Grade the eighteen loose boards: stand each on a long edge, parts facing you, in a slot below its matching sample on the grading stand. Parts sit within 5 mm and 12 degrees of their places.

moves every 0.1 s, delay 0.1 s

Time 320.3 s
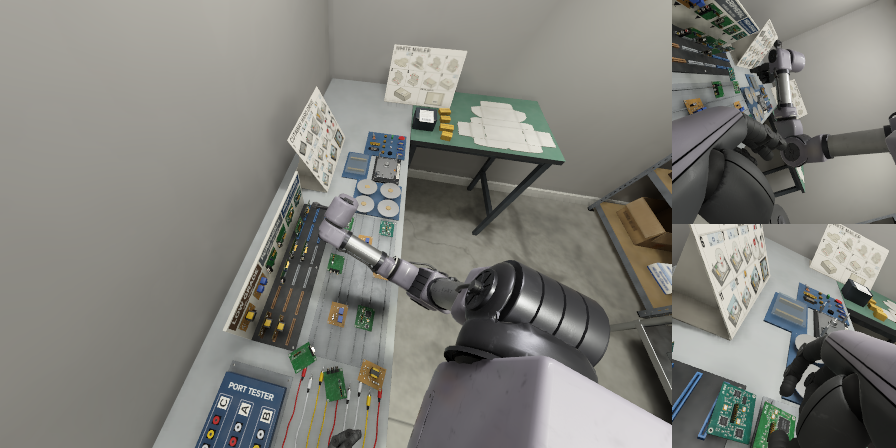C557 R507673372499600507538494592018t515523609i523570610m505543574r489540566l473538560e558648294 L513640209592478532528481406096t515512623i526395624m505394625r484394622l460398603e525622110 E443557

R533505470488502457500
R526507476489502460500
R517507484491501469500
R507503492495500483500
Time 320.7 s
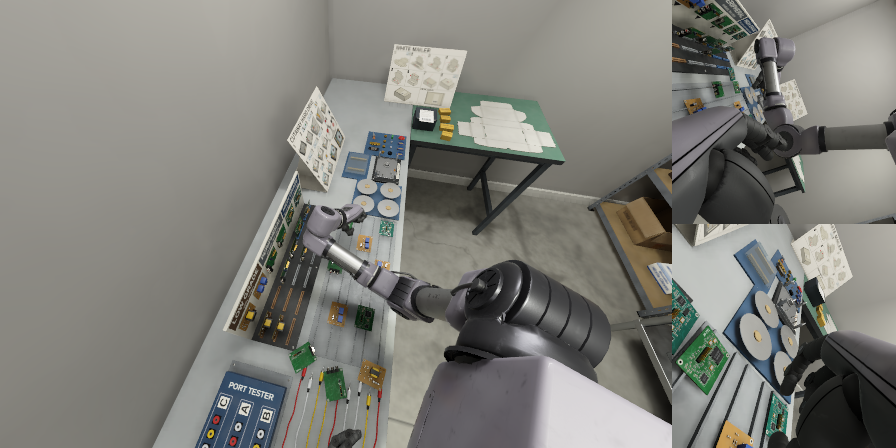C557 R520675361552585491535488593019t515523609i523570610m505543574r489540566l473538560e546649289 L513640209592478532528481406096t515512623i526395624m505394625r484394622l460398603e525622110 E443557

R502501497498500494500
hold
hold
hold
R492493511501499511500
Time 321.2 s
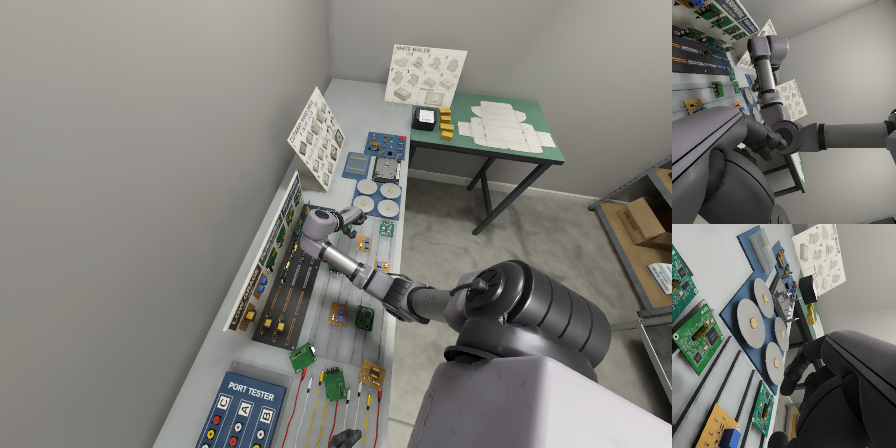C557 R521675360557582490535488593019t515523609i523570610m505543574r489540566l473538560e545649289 L513640209592478532528481406096t515512623i526395624m505394625r484394622l460398603e525622110 E443557

R483488523503497522500
R476501533505496528500
R471521537505495531500
R474531533504495531500
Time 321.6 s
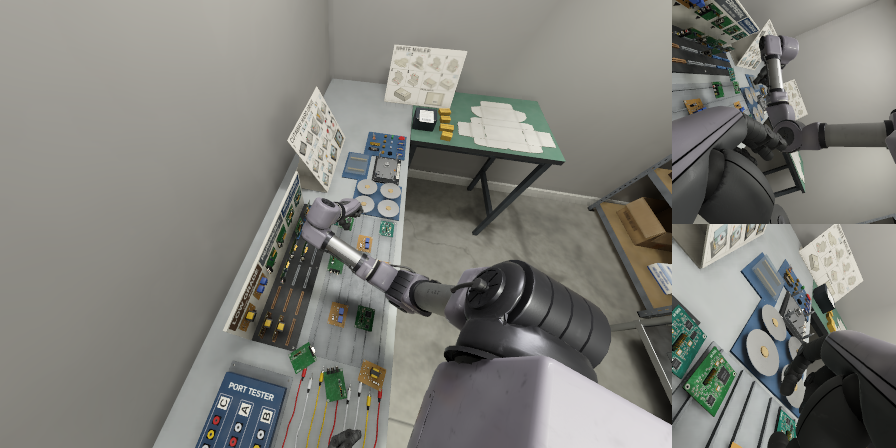C557 R513674369532594495534493594019t515523609i523570610m505543574r489540566l473538560e548648294 L513640209592478532528481406096t515512623i526395624m505394625r484394622l460398603e525622110 E443557

R479530526504496529500
R489519515503498518500
R497507504
R499501500501499502500
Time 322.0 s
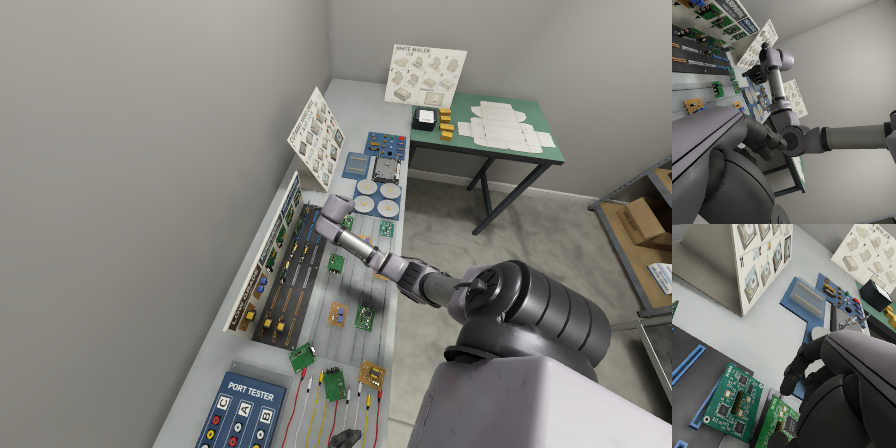C557 R503685381495600501530501596019t515523609i523570610m505543574r489540566l473538560e556646299 L513640209592478532528481406096t515512623i526395624m505394625r484394622l460398603e525622110 E443557

hold
R501501500500500500500
hold
R499502501
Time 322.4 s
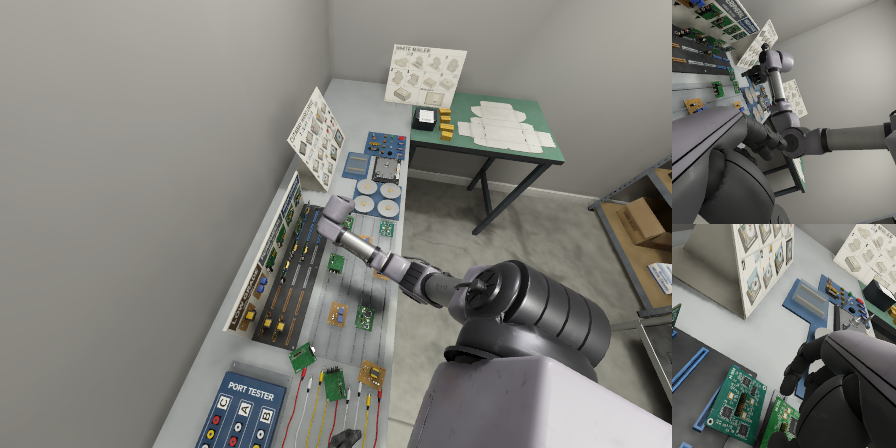C557 R502685381494600501529500596019t515523609i523570610m505543574r489540566l473538560e557646299 L513640209592478532528481406096t515512623i526395624m505394625r484394622l460398603e525622110 E443557

R495510508502499501500
R490519514503499502500
R489521513503499502500
R490520510
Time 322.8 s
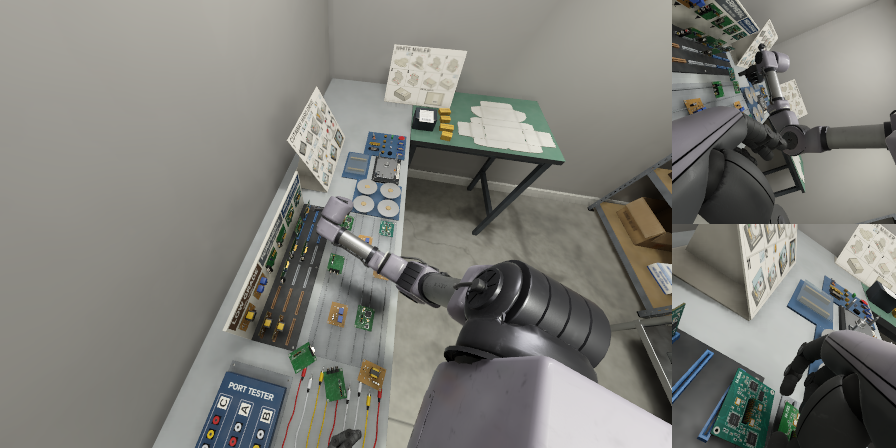C557 R500690384492600503528499596019t515523609i523570610m505543574r489540566l473538560e554646299 L513640209592478532528481406096t515512623i526395624m505394625r484394622l460398603e525622110 E443557

R494517505
R497512502501500500500
R498506500
hold
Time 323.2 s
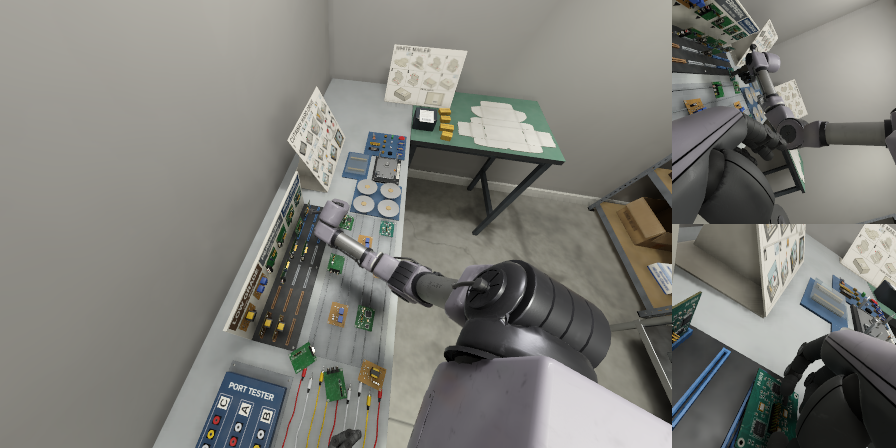C557 R497697387492600505528497596019t515523609i523570610m505543574r489540566l473538560e549646299 L513640209592478532528481406096t515512623i526395624m505394625r484394622l460398603e525622110 E443557

hold
hold
Rt500502500i500498500
Rt500506500i499495500
hold
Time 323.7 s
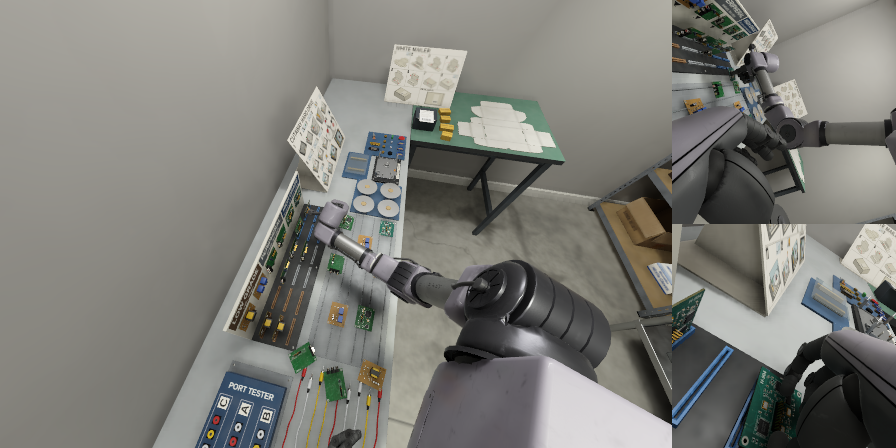C557 R497698387492600505528497596016t515525609i523568610m505543574r489540566l473538560e549646299 L513640209592478532528481406096t515512623i526395624m505394625r484394622l460398603e525622110 E443557

Rt500503500i499495500
Ri499495500
Ri500497500
Rt500499499i500498499l500500499
Rt501502498i500497498m500500498r500500498l500500498
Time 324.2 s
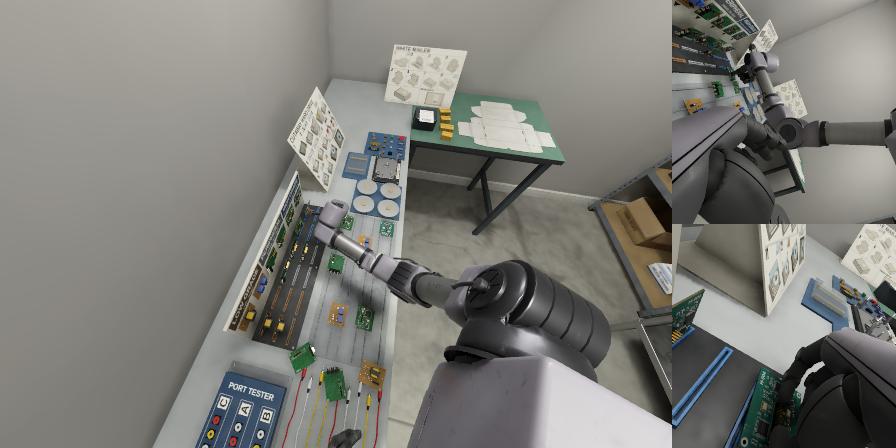C557 R497698387492599505528497596011t515527609i522563610m505543574r489540566l473538560e549646299 L513640209592478532528481406096t515512623i526395624m505394625r484394622l460398603e525622110 E443557

Rm500500497r500500497l500500497
Rt501505499i500496499m500500497r500500497
Rt500504499m500500497r500501498l500500498
Rr500501498
Ri499495498
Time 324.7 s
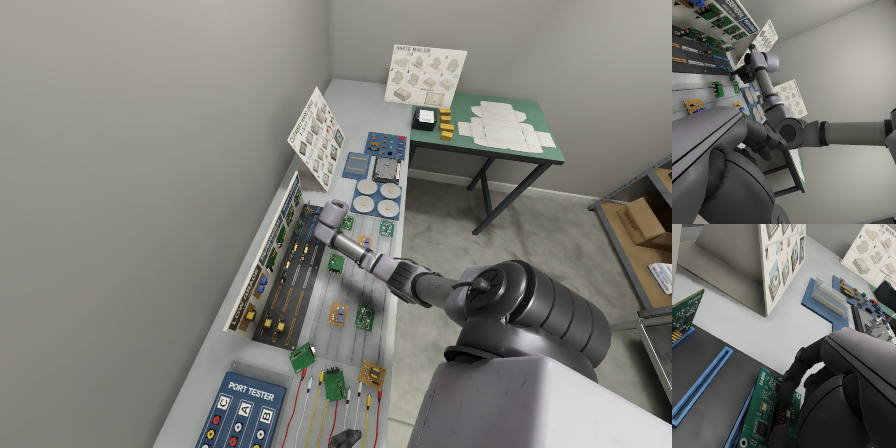C557 R497698387492599505528497596010t515528608i522562610m505543571r489540563l473538557e549646299 L513640209592478532528481406096t515512623i526395624m505394625r484394622l460398603e525622110 E443557

R500500500t501505499m500501499l500501499
R499496500t501506498i500494497m500501498r500500499
R498489500
R502478500500501498500t501508498i500492497m500500498r500500498l500500498
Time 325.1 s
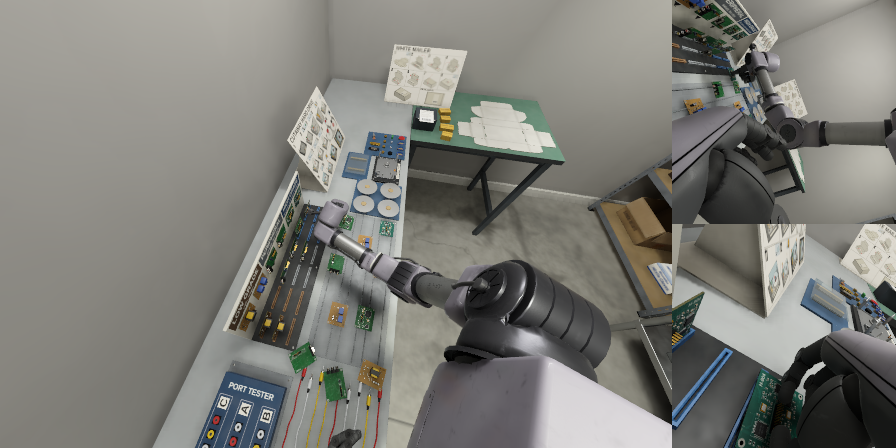C557 R497696387492600505528497596010t515528608i522562610m505544568r488541561l473539555e549646299 L513640209592478532528481406096t515512623i526395624m505394625r484394622l460398603e525622110 E443557

R512470498499502496500
R532475493498503493500t501510497i499491496m500500498r500501498l500501498
R550484488497505491500t501511496i499490495m500500498r500501498
R559496485497505490500
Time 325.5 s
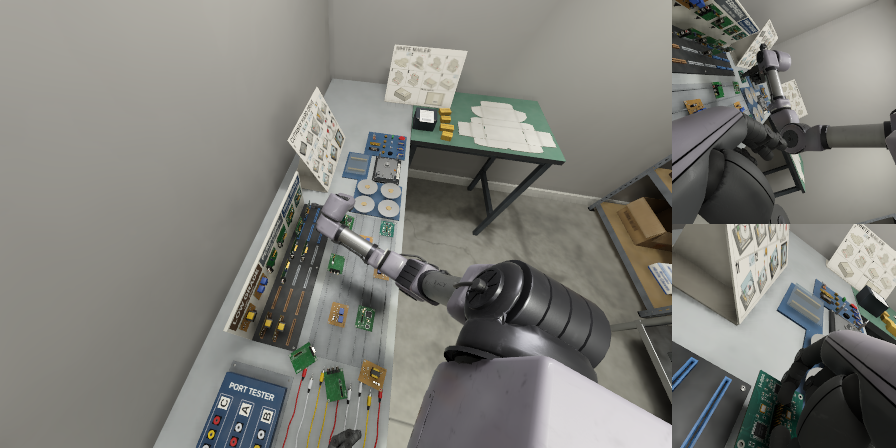C557 R506686385499600504531496595010t515528609i522562610m505544566r488542559l472539553e555645301 L513640209592478532528481406096t515512623i526395624m505394625r484394622l460398603e525622110 E443557

R559505486497505489500t502512495i499489494m500501498r500501498l500500499
R552514488497505489500
R541519491497505491500
R523514495498503495500
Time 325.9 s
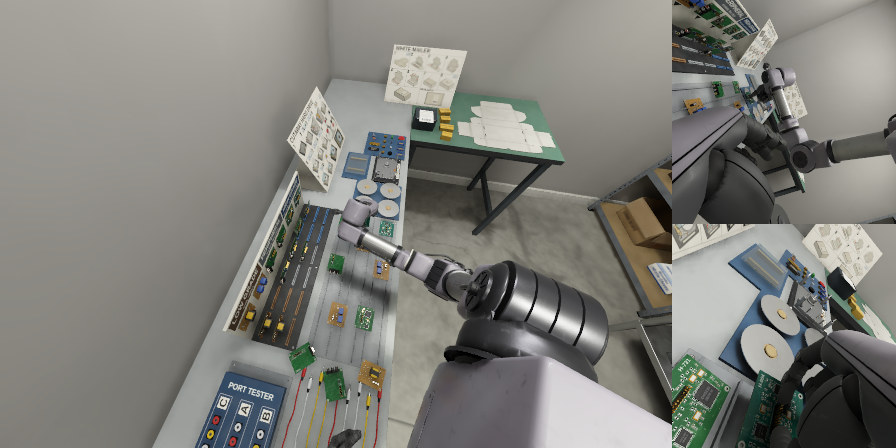C557 R533690379516599499538495592011t515528609i522562610m505545564r488543556l472539552e576643300 L513640209592478532528481406096t515512623i526395624m505394625r484394622l460398603e525622110 E443557

R507505498m500500499l500501499
R500500500500500499500
hold
hold
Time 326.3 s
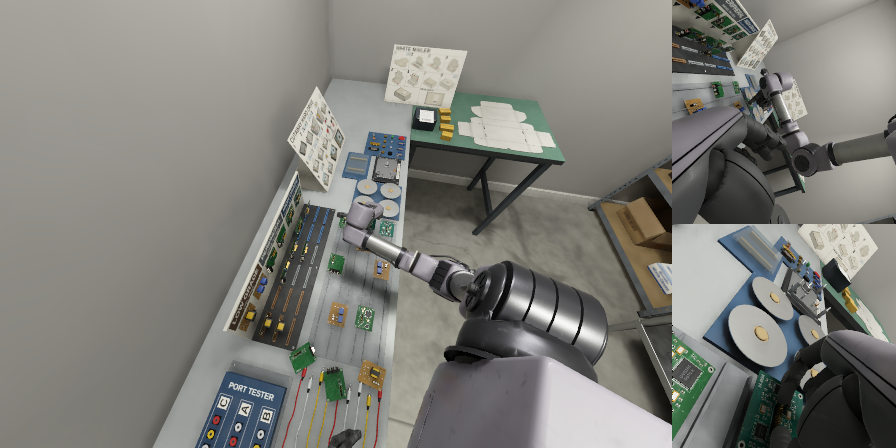C557 R535691378518598498539495592011t515528609i522562610m505545563r488543556l472540551e576643299 L513640209592478532528481406096t515512623i526395624m505394625r484394622l460398603e525622110 E443557

R501507500500500506500
R501514499500500511500
R502513499500500509500
R500508500
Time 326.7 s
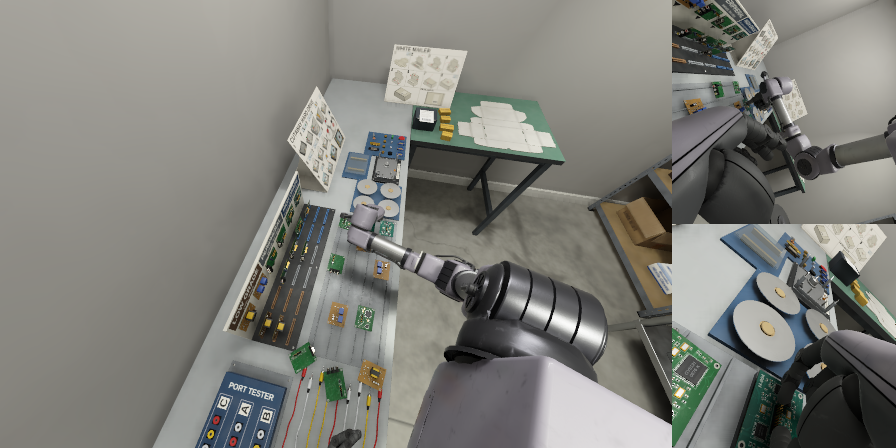C557 R535695378508600498539498592011t515528609i522562610m505545563r488543556l472540551e580642299 L513640209592478532528481406096t515512623i526395624m505394625r484394622l460398603e525622110 E443557

R499505500
hold
hold
Rt502509496i500491496
Rt501503499i500497499
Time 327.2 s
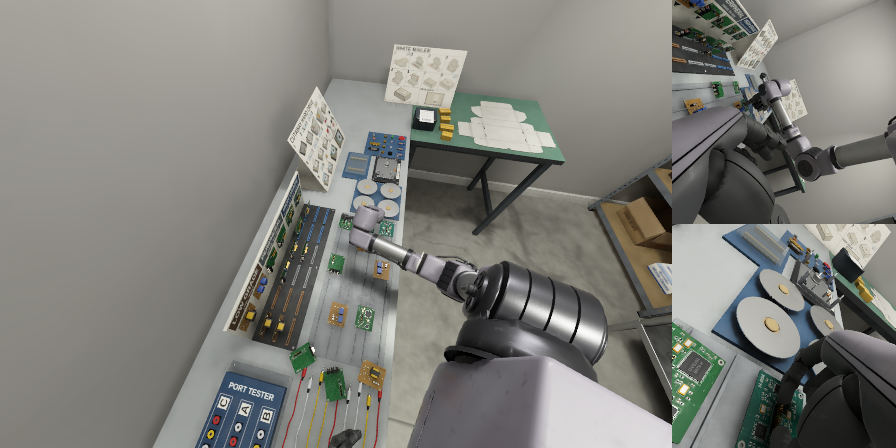C557 R534697378507600498539499592011t515528609i522562610m505545563r488543556l472540551e581642299 L513640209592478532528481406096t515512623i526395624m505394625r484394622l460398603e525622110 E443557

Rt500499500i500501500
hold
Rt500498500i500502500
hold
Rt500497500i500504500m500500501
Rt500496500i500506500m500499505r500498504l500498504
Rt501498499m500498507r500499505l501497505
Rm500499507r500499505l501498506
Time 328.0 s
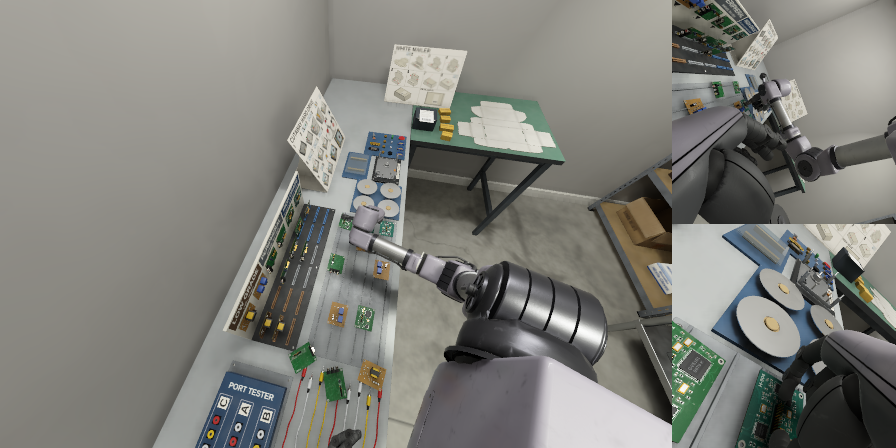C557 R534697378507600498539499592017t515524609i523567610m505545565r488542557l472540552e581642298 L513640209592478532528481406096t515512623i526395624m505394625r484394622l460398603e525622110 E443557

R500498500m500500506r500499505l500499504
R500492500500500498500i500500499r500499504l500500503
R499485499499500493500r500499503
R494479495497499482500m500500501
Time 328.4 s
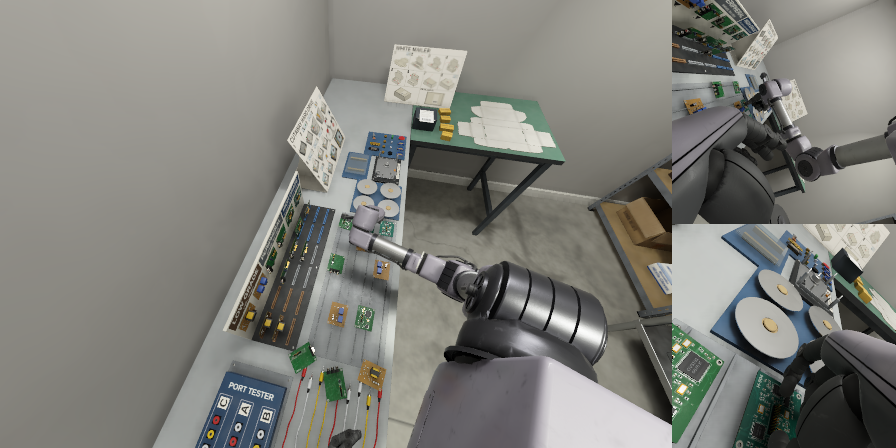C557 R535695378508600498539499592018t516524608i523569610m505544573r489541564l473537558e581642299 L513640209592478532528481406096t515512623i526395624m505394625r484394622l460398603e525622110 E443557

R490478490495499472500
R487484488494500468500
R489494490494500471500
R494498493496500481500
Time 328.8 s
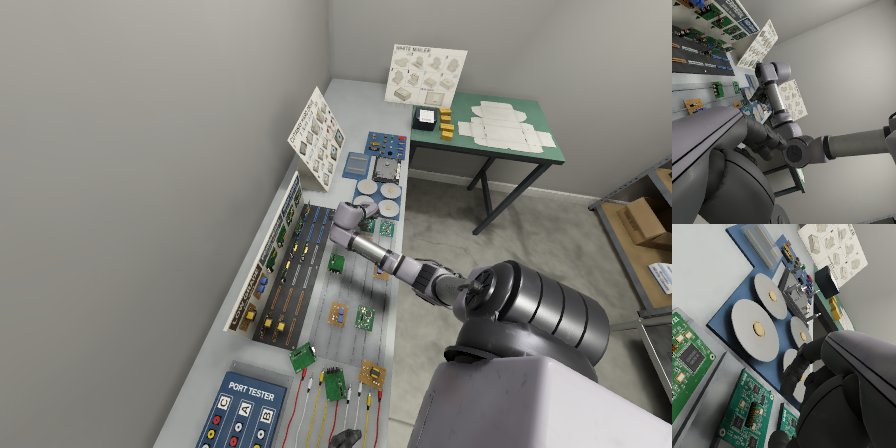C557 R532686374547588491536490593018t516524608i523569609m505544574r489540566l473538559e556647297 L513640209592478532528481406096t515512623i526395624m505394625r484394622l460398603e525622110 E443557

R498500497499500493500
hold
hold
hold
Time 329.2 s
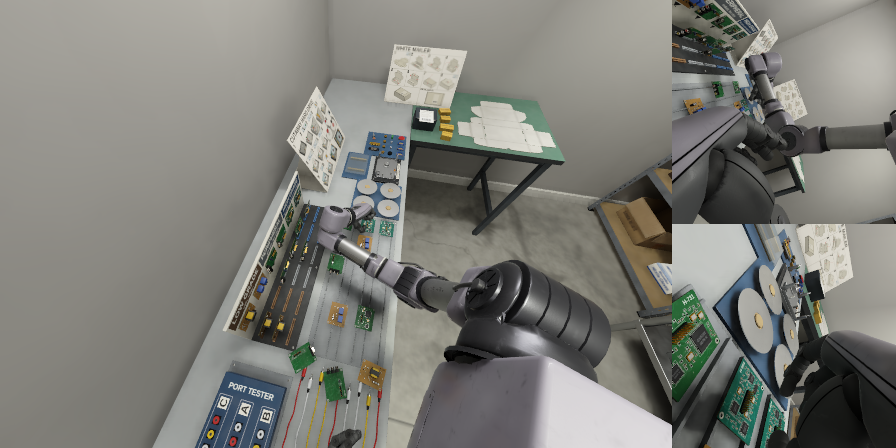C557 R532686372556582490535488593018t516524608i523569609m505544574r489540566l473538559e553647296 L513640209592478532528481406096t515512623i526395624m505394625r484394622l460398603e525622110 E443557

hold
R505509508t500499500i500501500
R508517515
R507519513i500501500
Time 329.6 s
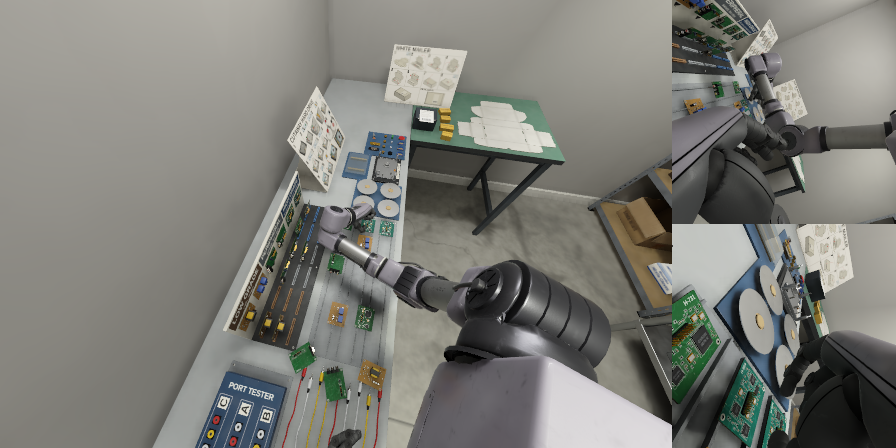C557 R533689375556582490535488593018t516523608i523569609m505544574r489540566l473538559e553646298 L513640209592478532528481406096t515512623i526395624m505394625r484394622l460398603e525622110 E443557

R503518507
R501515503
R500510501
R500505500
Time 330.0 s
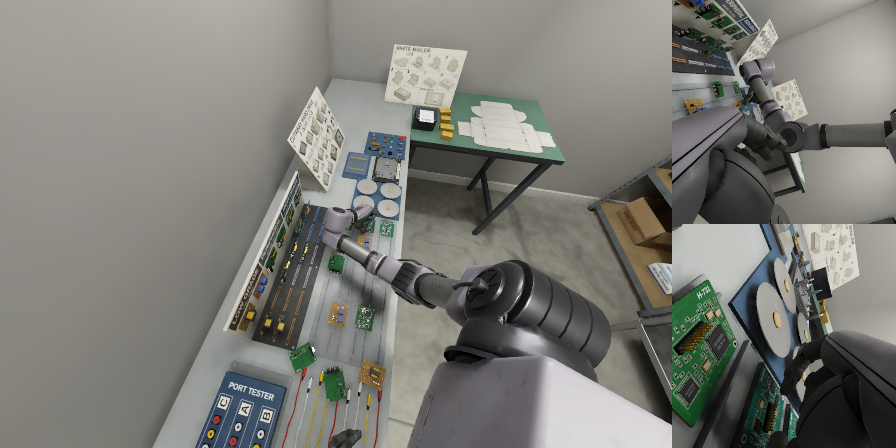C557 R534695377556582489535488593019t516523608i523570609m505544574r489540566l473538559e552646299 L513640209592478532528481406096t515512623i526395624m505394625r484394622l460398603e525622110 E443557

hold
hold
hold
R500500500500501500500t500503500i500497500
Rt500505500i500495500
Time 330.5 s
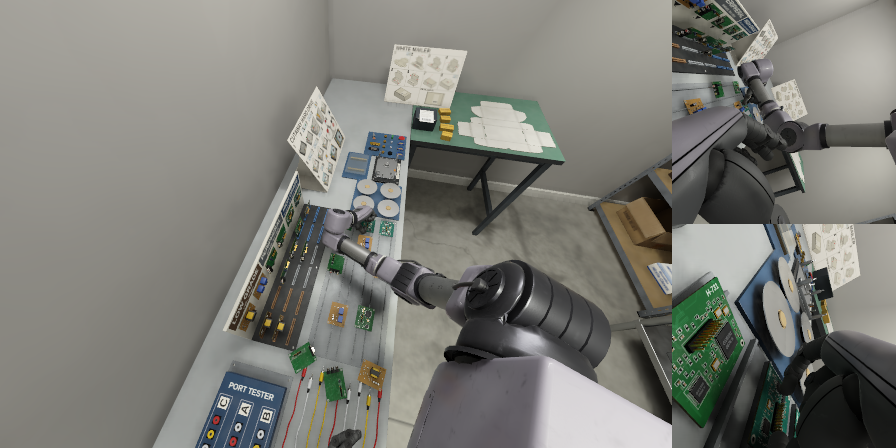C557 R534696377556582490535488593019t516523608i523570609m505544574r489540566l473538559e551646298 L513640209592478532528481406096t515512623i526395624m505394625r484394622l460398603e525622110 E443557

hold
Ri500495500
Ri500495500
Rt500501500i500495500
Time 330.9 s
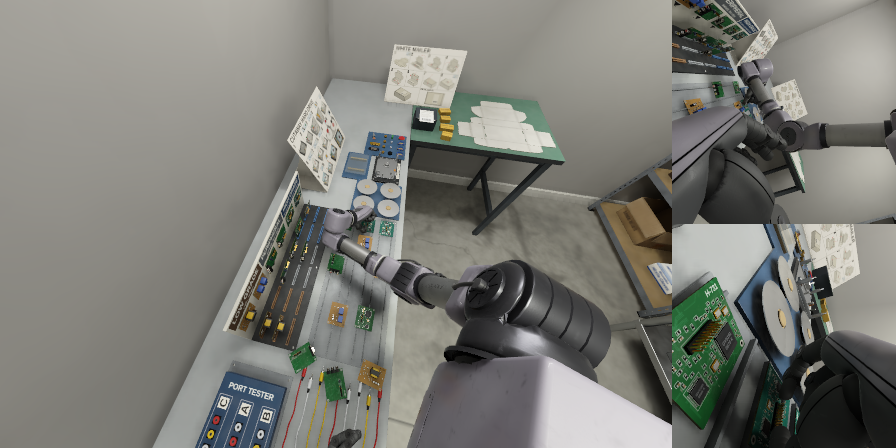C557 R534696377556582489536488593011t516528608i522564609m505544574r489540566l473538559e551646299 L513640209592478532528481406096t515512623i526395624m505394625r484394622l460398603e525622110 E443557

Rt500502500i500498500
Rt500502499i500497498
Rt501506497i500494496m500500497r500500497l500500498
Rt501509496i499491495
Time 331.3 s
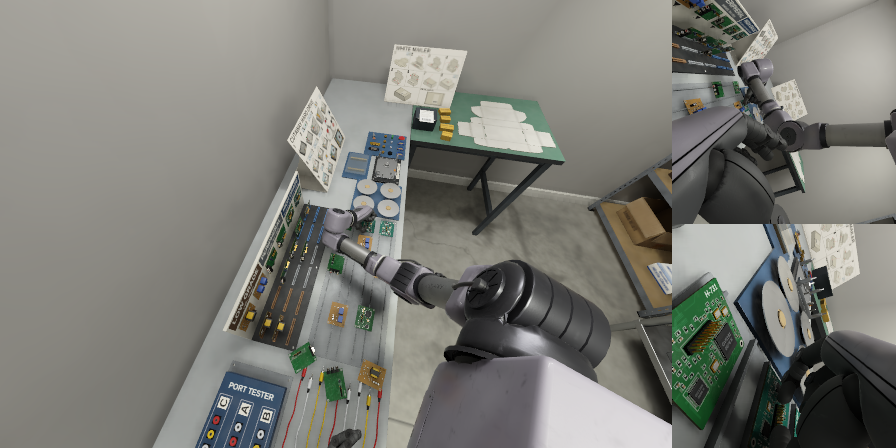C557 R534696377556582489536488593010t515528609i522562610m505544574r489540566l473538559e551646299 L513640209592478532528481406096t515512623i526395624m505394625r484394622l460398603e525622110 E443557

Rm500500497r500500497l500500497
Rt501511496i499490495m500500497r500500497
Rt502511496m500500497l500500498
Rm500500497r500500497l500500498
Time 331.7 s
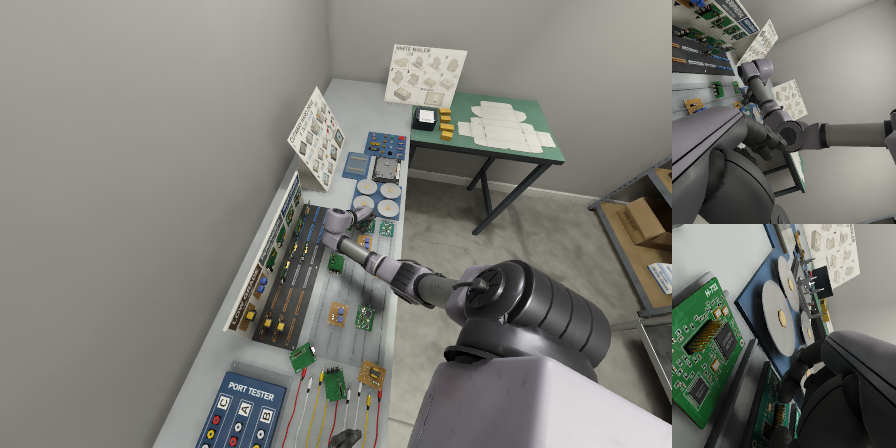C557 R534696377556582489536488593010t515527608i522562609m505544570r489540562l473538556e551646299 L513640209592478532528481406096t515512623i526395624m505394625r484394622l460398603e525622110 E443557

hold
R500497500m500500497r500501497l500501498
R500493500
R497488501501499504500m500500497r500501498l500501498
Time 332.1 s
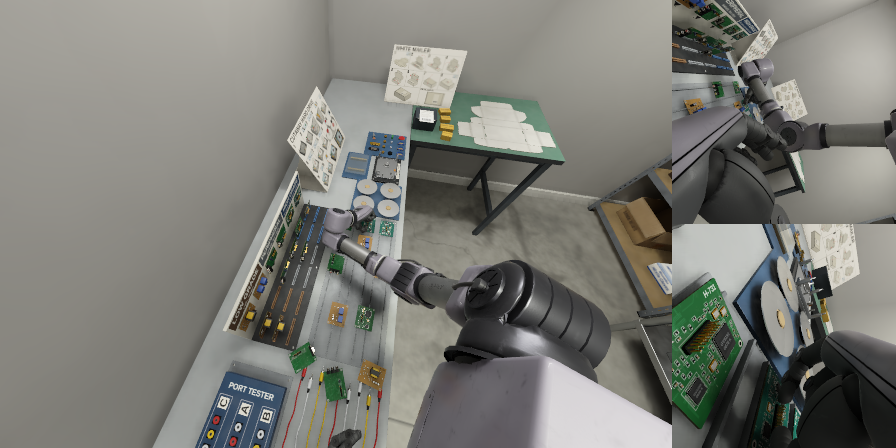C557 R534695377556582489536488593010t515527608i522562609m505544566r488541558l473538553e551646299 L513640209592478532528481406096t515512623i526395624m505394625r484394622l460398603e525622110 E443557

R491483502503499512500
R482479504506499522500
R470478507509499531500m500501499r500502499l500501499
R461480509510499536500
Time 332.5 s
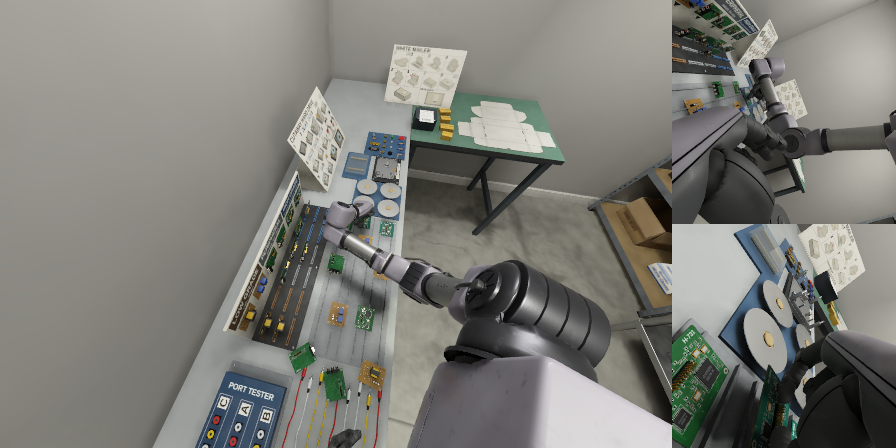C557 R527688379535594496537490592010t515527608i522562609m505544564r488541556l473539552e557646299 L513640209592478532528481406096t515512623i526395624m505394625r484394622l460398603e525622110 E443557

R456484510510499538500
R455489510510498539500
R455493510510498539500
R456496510510499539500
